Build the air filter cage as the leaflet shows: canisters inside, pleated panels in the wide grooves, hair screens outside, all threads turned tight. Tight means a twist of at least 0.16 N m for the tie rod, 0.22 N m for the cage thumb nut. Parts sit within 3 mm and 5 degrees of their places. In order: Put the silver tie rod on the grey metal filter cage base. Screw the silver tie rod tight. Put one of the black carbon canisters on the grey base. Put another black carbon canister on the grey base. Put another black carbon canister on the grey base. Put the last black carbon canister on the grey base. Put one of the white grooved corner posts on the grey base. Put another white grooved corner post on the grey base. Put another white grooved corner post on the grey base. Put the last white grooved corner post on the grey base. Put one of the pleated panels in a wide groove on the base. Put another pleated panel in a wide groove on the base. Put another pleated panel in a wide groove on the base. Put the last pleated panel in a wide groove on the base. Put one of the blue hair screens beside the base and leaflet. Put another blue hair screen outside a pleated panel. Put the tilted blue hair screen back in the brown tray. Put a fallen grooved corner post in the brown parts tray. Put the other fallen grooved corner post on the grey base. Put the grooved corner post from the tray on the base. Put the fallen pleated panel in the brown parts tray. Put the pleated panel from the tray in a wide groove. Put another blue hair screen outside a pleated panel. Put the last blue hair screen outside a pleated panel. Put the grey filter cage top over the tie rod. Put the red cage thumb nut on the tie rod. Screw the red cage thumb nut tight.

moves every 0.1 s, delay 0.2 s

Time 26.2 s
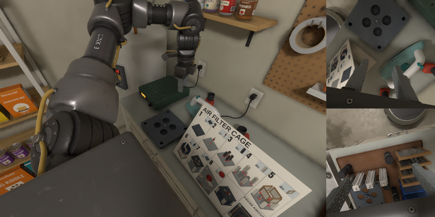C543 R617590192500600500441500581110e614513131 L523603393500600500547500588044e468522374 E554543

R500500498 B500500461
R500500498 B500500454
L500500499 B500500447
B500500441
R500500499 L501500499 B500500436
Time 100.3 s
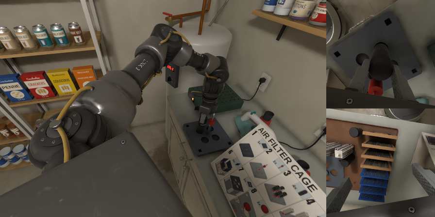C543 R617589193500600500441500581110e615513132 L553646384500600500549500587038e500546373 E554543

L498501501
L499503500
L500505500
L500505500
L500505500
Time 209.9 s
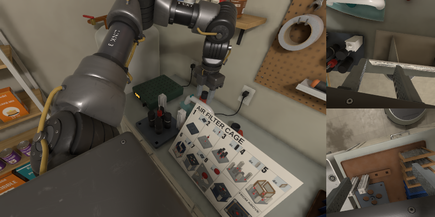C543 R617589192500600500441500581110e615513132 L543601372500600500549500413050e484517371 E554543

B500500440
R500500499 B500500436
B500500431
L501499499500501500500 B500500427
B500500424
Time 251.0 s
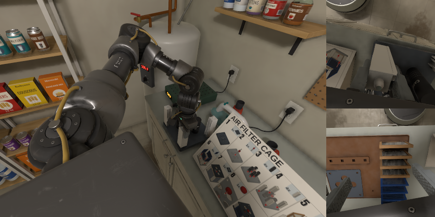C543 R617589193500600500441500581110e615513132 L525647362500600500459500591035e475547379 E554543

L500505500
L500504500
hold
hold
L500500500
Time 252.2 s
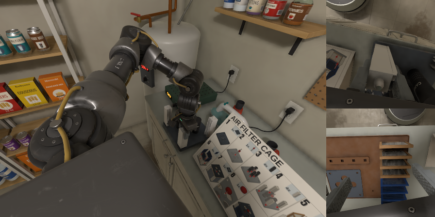C543 R617589193500600500441500581110e615513132 L525649362500600500459500591035e476549379 E554543

L500500500500500500515
hold
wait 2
L500497500
L499488500
L499476500
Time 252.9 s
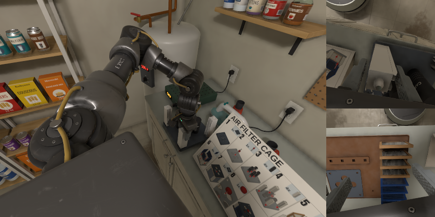C543 R617589193500600500441500581110e615513132 L525649362500600500459500591050e476548379 E554543

L499460499
L500448499500501500490
L504441498500505500500e494465495
L510440496500510500500e503456491
L519443492500514501500e514453488
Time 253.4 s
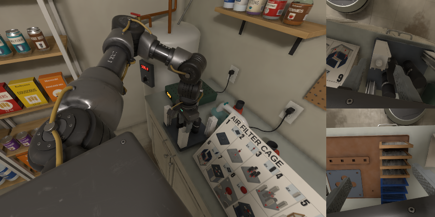C543 R617589193500600500441500581110e615513132 L526628361501600500461501592045e471537378 E554543

L528448488500517501500e524459486
L539457483500518501500e536459481
L547468480500518500500e545464478
L553480478500518500500
L555489476500518500500
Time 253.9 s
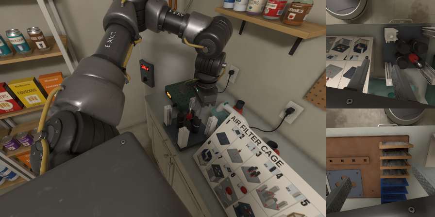C543 R617589193500600500441500581110e615513132 L541604355500600500489500599040e485516370 E554543

L553496476500518500500
L548499479500517500500
L536500484500513499500e534497481
L524500490500509499500
L511499496500505499500
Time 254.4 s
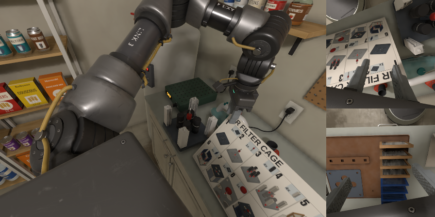C543 R617589193500600500441500581110e614513132 L566601344500600500518500598040e509512359 E554543

hold
hold
hold
hold
L500500499 B500500497
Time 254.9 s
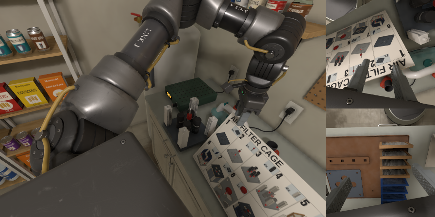C543 R617589193500600500441500581110e615513132 L569601343500600500523500597040e512512357 E554543

L500500499 B500500490
B500500480
B500500470
R500500498 L501499498 B500500461
B500500452
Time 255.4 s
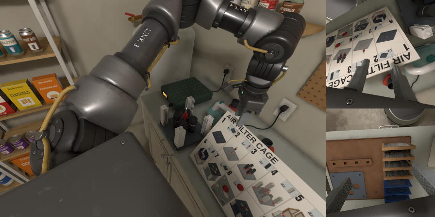C543 R617589193500600500441500581110e615513132 L569601342501600500523500597040e512512357 E554543

R500500498 B500500445
L501500499 B500500438
R499500499 B500500432
B500500427
R500500499 B500500424
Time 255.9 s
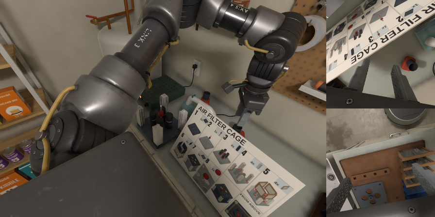C543 R617589192500600500441500581110e615514131 L570601342500600500523500597040e512512357 E554543

R500500499 B500500420
B500500418
B500500420
B500500422
B500500424
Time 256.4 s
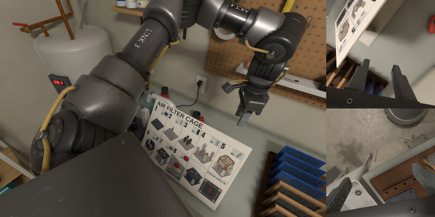C543 R617589192500600500441500581110e614514132 L569601342500600500523500597040e512512357 E554543

B500500428
B500500433
B500500439
B500500446
B500500454
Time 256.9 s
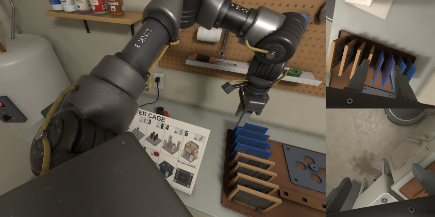C543 R617589192500600500441500581110e615514132 L569601342500600500523500597040e512512357 E554543

B500500463
R499499502 L499500501 B500500473
L498500502 B500500482
R500500502 B500500491
R500500502
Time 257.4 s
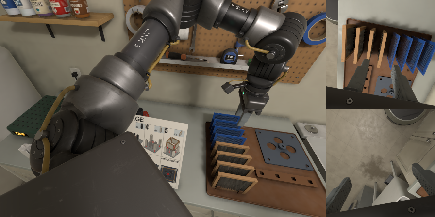C543 R617589193500600500441500581110e615514132 L569601342500600500523500597040e512512357 E554543

L499500501
hold
hold
hold
L497510501500499500500
L493522504500498500500
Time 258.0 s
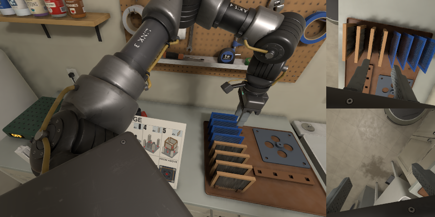C543 R617589193500600500441500581110e615513132 L569601343500600500523500597040e512512357 E554543

L489536507500497500500
L487545509500496500500
L487550508e499530513
L490547505500497500500e502528509
L494537502
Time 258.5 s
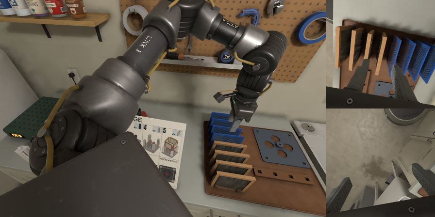C543 R617589193500600500441500581110e615513132 L565617345500600500518500598040e511524363 E554543

L497525500
L500512500
hold
hold
hold
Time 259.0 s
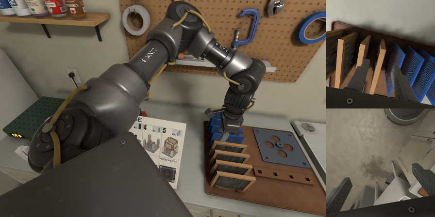C543 R617589193500600500441500581110e615513132 L563631346500600500516500599040e512531365 E554543

L507506499500500500490
L515513497
L524521496
L529527495
L524532496
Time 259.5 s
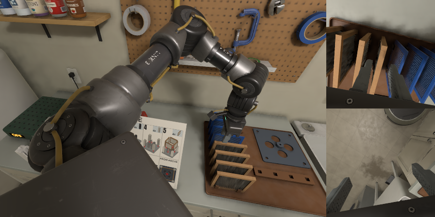C543 R617589193500600500441500581110e615513132 L568635345500600500516500599030e518535362 E554543

L515533498e519524490
L505527500e510517495
L501518500
L499509500
hold
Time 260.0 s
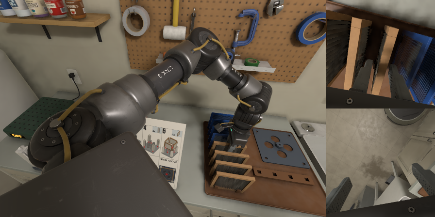C543 R617590193500600500441500581110e615514132 L575650344500600500516500599030e526546358 E554543

hold
L500499500500500500469
hold
hold
hold
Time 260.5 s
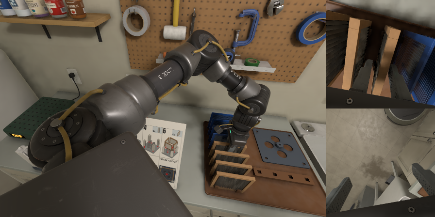C543 R617590193500600500441500581110e615514132 L575651344500600500516500599025e526546358 E554543

L500500500
hold
hold
hold
hold
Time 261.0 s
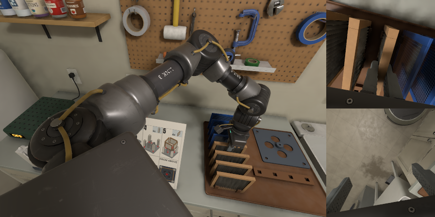C543 R617590193500600500441500581110e615514132 L575651344500600500516500599011e526546358 E554543

hold
hold
L500500499
hold
hold
L500489500
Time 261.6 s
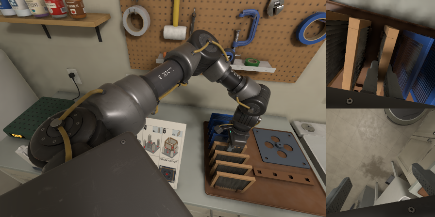C543 R617590193500600500441500581110e615514132 L575651344500600500516500599011e526546358 E554543

L500476500
L501460500
L500449499
L500442499e490459497
L499440499e489458495
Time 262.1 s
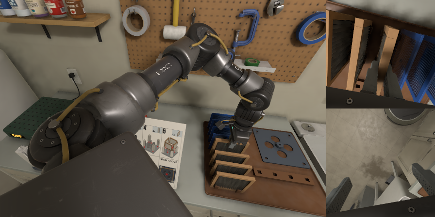C543 R617590193500600500441500581110e615514132 L575640344500600500516500599011e523537359 E554543

L499439500e489459493
L500440501e489462492
L500440500500496500500e489462490
L500439500500492500500
L500440501500488501500e491463484
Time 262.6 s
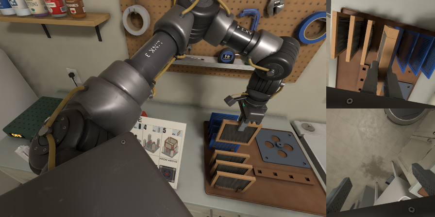C543 R617589193500600500441500581110e615513132 L575608344500600500516500599011e517516355 E554543

L499443504500484501500e491463481
L497452515500482500500e490471486
L495463525500483500500e490479490
L494479528500486500500e493486494
L496491524500490500500e496492497
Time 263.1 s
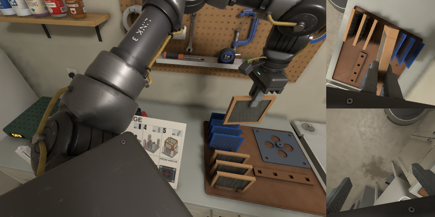C543 R617589193500600500441500581110e615513133 L574580348500600500491500600011e512500349 E554543

L498499514500495500500
L499500505
hold
hold
hold
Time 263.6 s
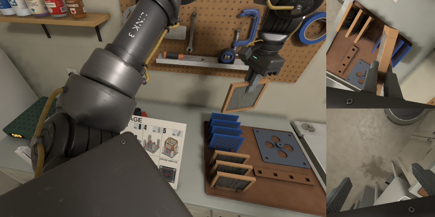C543 R617589193500600500441500581110e615514132 L573577356500600500479500598011e510498348 E554543

B500500501
B500500507
B500500516
B500500525
B500500533
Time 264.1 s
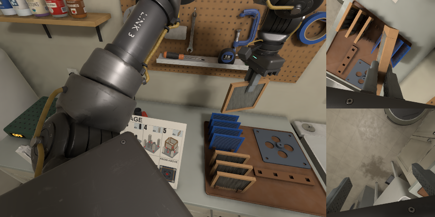C543 R617589193500600500441500581110e616514133 L573577356500600500479500598011e509498348 E554543

R499499502 L498500502 B500500540
B500500547
L498500501500499500500 B500500554
R500500501 B500500560
B500500566
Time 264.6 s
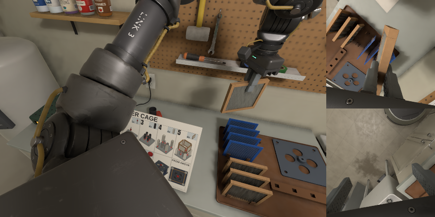C543 R617589193500600500441500581110e617513135 L573577356500600500479500598011e507498349 E554543

B500500571
L499500501 B500500575
B500500578
R499499501 B500500580
B500500582
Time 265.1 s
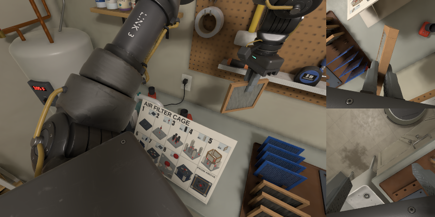C543 R617589193500600500441500581110e618513136 L572577356500600500478500598011e506498349 E554543

R499500500 B500500582
B500500582
B500500580
B500500580
B500500576
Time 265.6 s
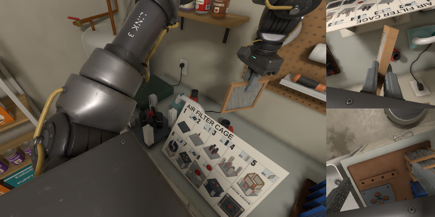C543 R617589193500600500441500581110e618513137 L572577356500600500478500598011e506498349 E554543

B500500573
B500500568
B500500563
B500500558
B500500551
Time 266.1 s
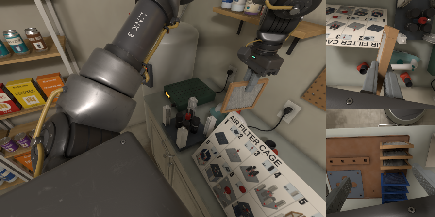C543 R617589193500600500441500581110e617513135 L572577356500600500478500598011e507498349 E554543

B500500543
R500500498 B500500536
L501499498 B500500529
B500500520
B500500512
